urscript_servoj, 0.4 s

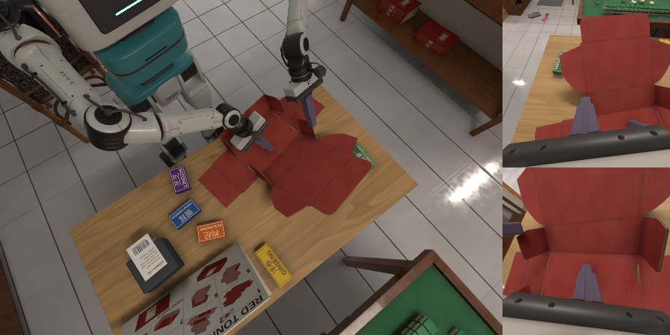R joints 79 2 -115 74 -120 37 96, 539 109 788, 38 37 -85, 1 -92 -39, 0. L joints 90 51 -113 99 -126 44 70, 602 250 877, 57 -9 -82, 0 -99 11, 0. Torso joints 387. Base. Camera 754 -191 1600, -24 23 -94, 70 71 -1
servoj([1.3869, 0.0414, -2.0120, 1.2902, -2.0903, 0.6541, 1.6775]) # right
rq_move(255) # right
servoj([1.5651, 0.8899, -1.9636, 1.7313, -2.2042, 0.7658, 1.2170]) # left
rq_move(255) # left
set_torso([0.387])
set_base([0.000, 0.000, 0.0000])

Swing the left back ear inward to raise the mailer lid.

servoj([1.3705, 0.0272, -2.0199, 1.2555, -2.0761, 0.6484, 1.6587]) # right
servoj([1.5290, 0.9407, -1.9699, 1.8556, -2.2893, 0.8356, 1.3009]) # left
set_torso([0.386])
